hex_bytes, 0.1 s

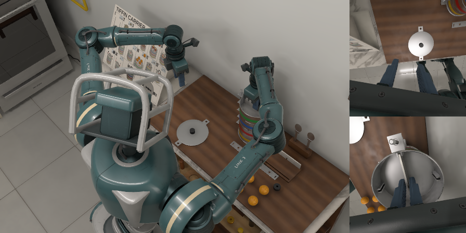R 191 1189 966, 0 100 1, 73 -1 68, 9. L -94 1104 1047, 1 100 0, 37 -1 -93, 40. Base. Camera 1378, -8 78 62, 99 10 0

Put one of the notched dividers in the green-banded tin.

800800800800800800DEF800800800800800800A3D800800800
